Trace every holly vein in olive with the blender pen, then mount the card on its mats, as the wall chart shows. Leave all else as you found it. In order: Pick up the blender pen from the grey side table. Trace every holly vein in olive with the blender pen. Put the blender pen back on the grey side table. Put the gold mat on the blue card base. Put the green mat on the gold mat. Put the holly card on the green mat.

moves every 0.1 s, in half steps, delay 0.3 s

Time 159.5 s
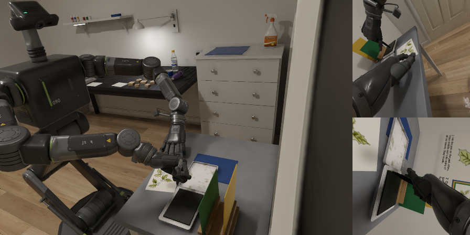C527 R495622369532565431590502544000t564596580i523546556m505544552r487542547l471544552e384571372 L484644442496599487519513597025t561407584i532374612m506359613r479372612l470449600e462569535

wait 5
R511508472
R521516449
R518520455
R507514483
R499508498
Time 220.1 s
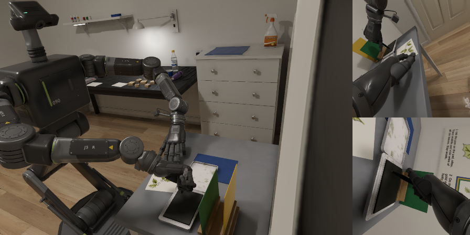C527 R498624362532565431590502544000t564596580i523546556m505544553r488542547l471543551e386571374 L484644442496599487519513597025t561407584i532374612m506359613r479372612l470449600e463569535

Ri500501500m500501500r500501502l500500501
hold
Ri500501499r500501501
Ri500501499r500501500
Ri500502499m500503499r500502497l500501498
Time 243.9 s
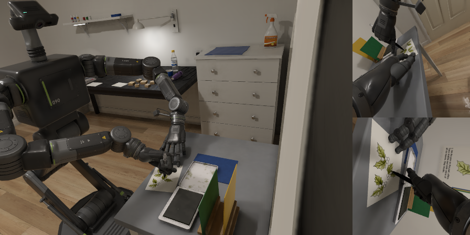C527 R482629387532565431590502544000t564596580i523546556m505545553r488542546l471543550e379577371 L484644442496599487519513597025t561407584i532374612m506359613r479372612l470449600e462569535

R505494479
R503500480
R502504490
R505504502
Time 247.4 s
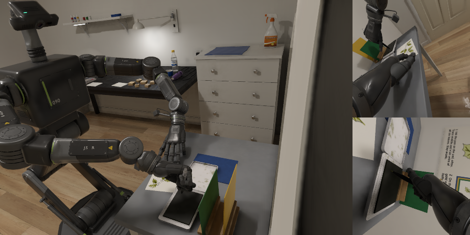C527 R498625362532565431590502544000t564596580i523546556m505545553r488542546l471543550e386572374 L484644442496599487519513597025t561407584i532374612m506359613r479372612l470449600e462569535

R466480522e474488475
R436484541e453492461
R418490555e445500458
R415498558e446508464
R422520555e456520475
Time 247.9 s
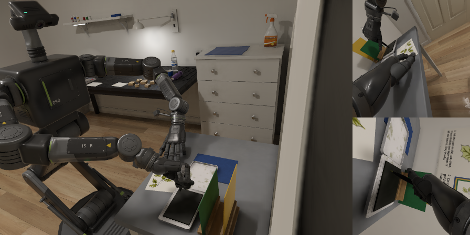C527 R495622364532565431590502544000t564596580i523546556m505545553r488542546l471543550e384570372 L484644442496599487519513597025t561407584i532374612m506359613r479372612l470449600e462569535

R432536548e466528486
R456536529e479524495
R481522512
R496510502
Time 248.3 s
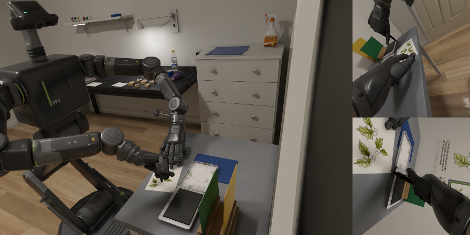C527 R479623375533564431590501544000t564596580i523546556m505545553r488542546l471543550e373572364 L484644442496599487519513597025t561407584i532374612m505359613r479372612l470449600e462569535

hold
hold
hold
hold
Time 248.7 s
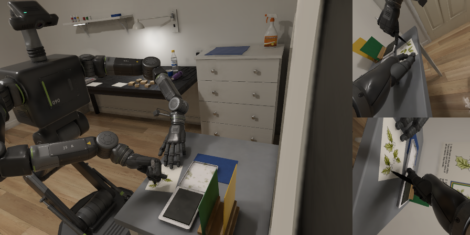C527 R474628378533565431590502544000t564596580i523546556m505545553r488542546l471543550e370575364 L484644442496599487519513597025t561407584i532374612m506359613r479372612l470449600e462569535

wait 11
R498504501
R497508499
R492506497
R487502496
R483500497
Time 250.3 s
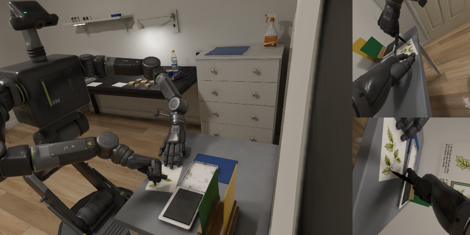C527 R474629378532565431590502544000t564596580i523546556m505545553r488542546l471543550e370575364 L484644442496599487519513597025t561407584i532374612m506359613r479372612l470449600e462569535

R481500498
R480500501
R482500500
R487496500
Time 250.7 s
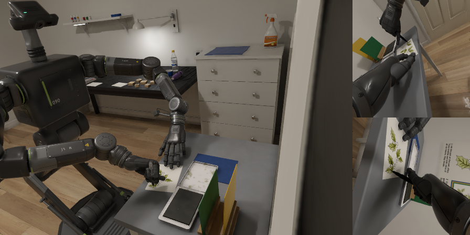C527 R472629378532565431590502544000t564596580i523546556m505545553r488542546l471543550e369576363 L484644442496599487519513597025t561407584i532374612m506359613r479372612l470449600e462569535

R494492505
R514488529
R534488554
R546494569e562506538
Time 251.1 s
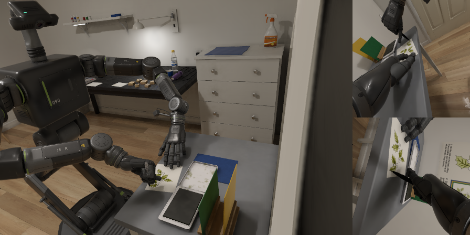C527 R468629378532565431590502544000t564596580i523546556m505545553r488542546l471543550e366576362 L484644442496599487519513597025t561407584i532374612m506359613r479372612l470449600e462569535

R544502565e560506539
R528502542
R509500518
R498502501 Li499503502
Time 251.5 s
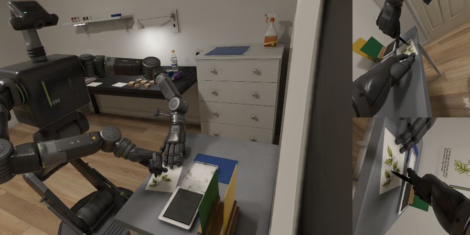C527 R475628388532565431590502544000t564596580i523546556m505545553r488542546l471543550e374577366 L484644442496599487519513597025t561407584i532374612m506359613r479372612l470449600e462569535

R497506499
R498506492
R497500486
R495496485
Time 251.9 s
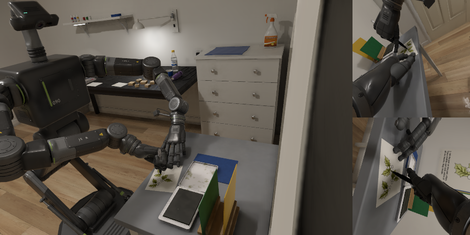C527 R478629392532565431590502544000t564596580i523546556m505545553r488542546l471543550e379578370 L484644442496599487519513597025t561407584i532374612m505358613r479372612l470449600e463569535

R497492490
R499488498
R502482499
R513468487
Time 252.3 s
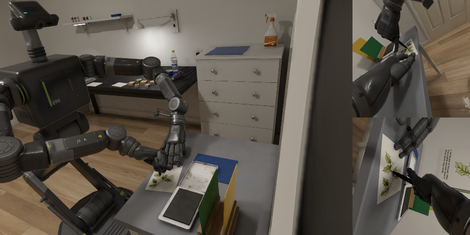C527 R477629390532565431590502544000t564596580i523546556m505545553r488542546l471543550e377578369 L484644442496599487519513597025t561407584i532374612m505358613r479372612l470449600e463569535

R528458470
R539466458
R542486454
R528496468
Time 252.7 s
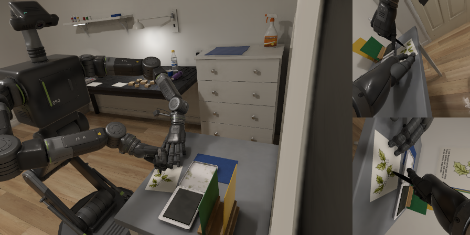C527 R479624388532565431590502544000t564596580i523546556m505545553r488542546l471543550e378576368 L484644442496599487519513597026t561407584i532374612m505358613r479372612l470449600e463569535

R512498487
hold
hold
hold
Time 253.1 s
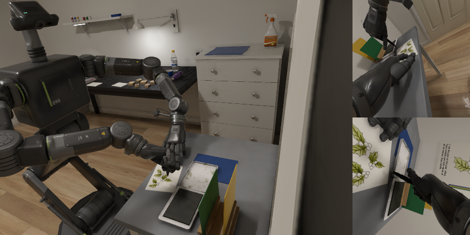C527 R486622381532565431590502544000t564596580i523546556m505545553r488542546l471543550e380573369 L484644442496599487519513597026t561407584i532374612m505358613r479372612l470449600e463569535

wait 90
R497470499e503478496
R497444499
R500450500
hold
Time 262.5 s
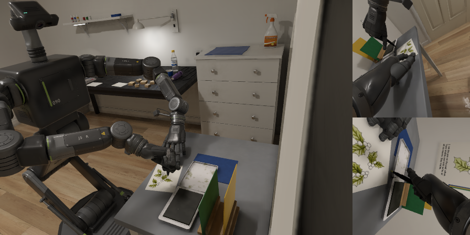C527 R486622381532565431590502544000t564596580i523546556m505545553r488542546l471543550e380573370 L484644442496599487519513597025t561407584i532374612m505358613r479372612l470449600e463569535

hold
R497498499
hold
hold
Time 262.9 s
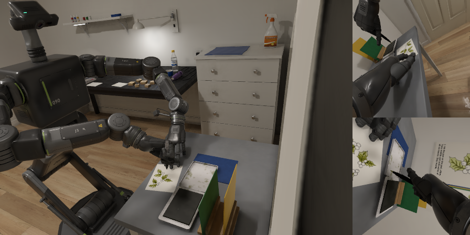C527 R486614381532565431590502544000t564596580i523546556m505545553r488542546l471543550e380568368 L484644442496599487519513597026t561407584i531374612m505358613r479372612l470449600e462569535

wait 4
L501512511508504498500
R500498500 L506512521506508499500
L516510541507514501500
L523510558507520501500
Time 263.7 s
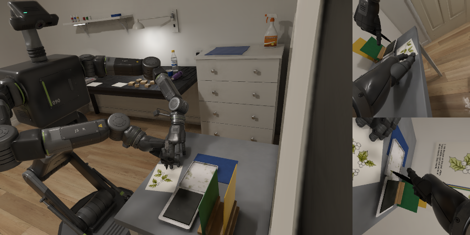C527 R486614381532565431590502544000t564596580i523546556m505545553r488542546l471543550e380568368 L484644442496599487519513597026t561407584i531374612m505358613r479372612l470449600e462569535

L529510566506522499500e498506510
L529510566506524499500t501500500
L531510565508524498500
L529510566508524498500
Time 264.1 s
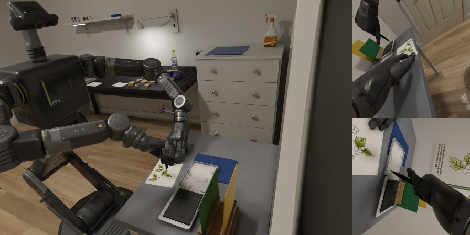C527 R486614381532565431590502544000t564596580i523546556m505545553r488542546l471543550e380568368 L488644450495599488529513595026t561407584i532373611m505358613r479371612l470449600e462571538

L529510566506524499500
L528510564506524499500
L523510551506520499500
L516508537508514498500
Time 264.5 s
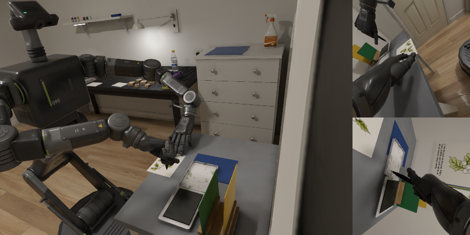C527 R486614381532565431590502544000t564596580i523546556m505545553r488542546l471543550e380568368 L494644462494599489544513589027t561407584i532373611m505358613r479371612l470449600e462572539

L506508521
hold
hold
hold
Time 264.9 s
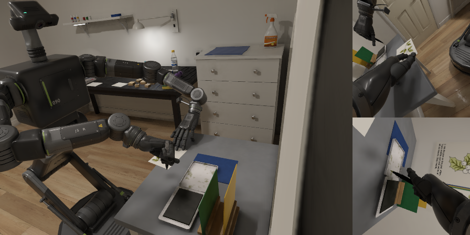C527 R486614381532565431590502544000t564596580i523546556m505545553r488542546l471543550e380568368 L498644470492599490554513583027t561407584i531373611m505358613r479371612l470449600e461574538

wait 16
L496498500
L494482496t501501500i500506503m500507505r501505503l498493503e504478500
L496452496t504503501i499509505m500514509r502510506l494476507e506462508
L496428497t507505502i499509505m500515509r502512506l489460503e507454514
L496440500i499507504m500514507r501510505l492472500
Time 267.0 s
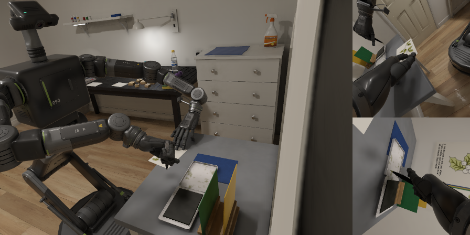C527 R486614381532565431590502544000t564596580i523546556m505545553r488542546l471543550e380568368 L498644470492599490554513583026t561407584i531374612m505358613r479371612l470449600e461574538

Ll496487498
Ll498492498
Li500501500
L500498500
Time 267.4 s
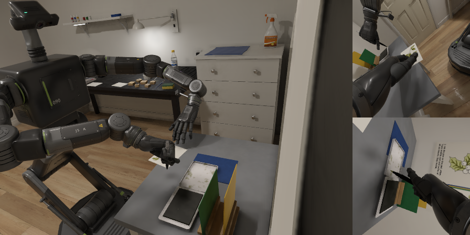C527 R486614381532565431590502544000t564596580i523546556m505545553r488542546l471543550e380568368 L498634470493599492554510583016t568411586i530385618m505376624r481385619l460412606e462566541

hold
hold
hold
hold
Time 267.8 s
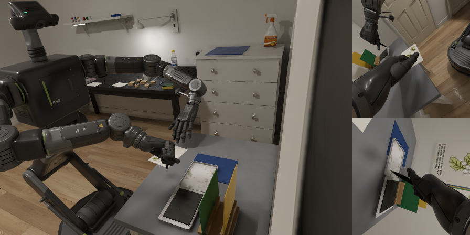C527 R486614381532565431590502544000t564596580i523546556m505545553r488542546l471543550e380568368 L498633470493599493555510583014t568412586i530387619m505379625r481387620l458404604e462566541

R497498499
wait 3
Lt502503502i499500500m500501500
Lt506519512i495501502m499520503r501509502l500501500
Lt497550530i492505504m499556493r504541499l505519502
Lt468577535i489506504m500570463r508567475l515545491
Lt448576523i492506503m502548449r507557448l519552466
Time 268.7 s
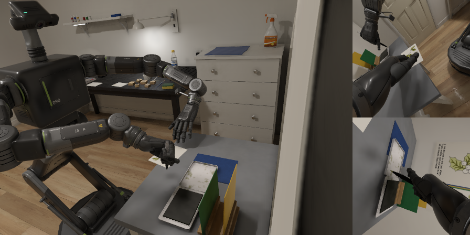C527 R486614381532565431590502544000t564596580i523546556m505545553r488542546l471543550e380568368 L498633470493599493555510583015t570414588i529387619m505381626r481387620l458404604e462566541

Lt456548507i494505502m501517465r505527453l511532458
Lt477522498i497502501m501503488l507509469
Lt490510497m500501494r500500492l503500488
Lt493505498r500499496l501500496
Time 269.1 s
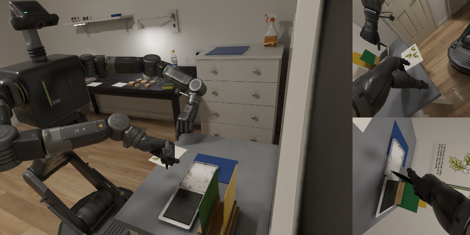C527 R486614381532565431590502544000t564596580i523546556m505545553r488542546l471543550e380568368 L498633470493599493555510583058t534497626i517393623m506455584r490460582l474459581e463566541

hold
R496492502503502501500 L494490496503498496500t498490501i500505501
R496480506504504503500 L491478491507494492500t499485501i500511501
R496468511506506504500 L488468486512492489500t500485497i500512501
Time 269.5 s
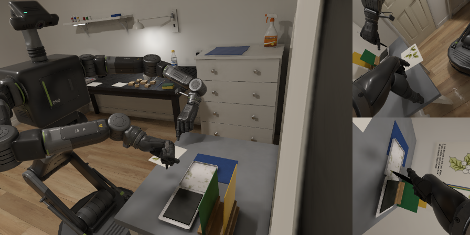C527 R486614381532565431590502544000t564596580i523546556m505545553r488542546l471543550e380568368 L498633470493599493555510583071t516512623i515394624m506457575r490460567l478461560e463566541

R495464512506506504500 L487464482514490488500t500488490i500510498
R494472514512510505500 L483458479514488484500t501487484i500510490
R492486524519516511500 L480452474515484477500t501490487i501513483
R490494534525520514500 L478446469510480470500t501489492i501510485
